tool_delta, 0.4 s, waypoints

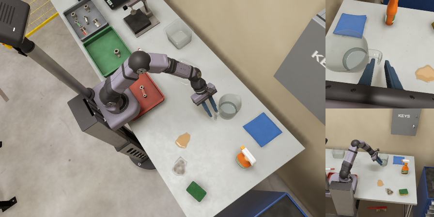R 95 1178 389, 34 83 -45, -82 3 -57, 30. Camera 1292, -15 93 34, 99 16 0

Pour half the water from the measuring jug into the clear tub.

R500500551500500500500
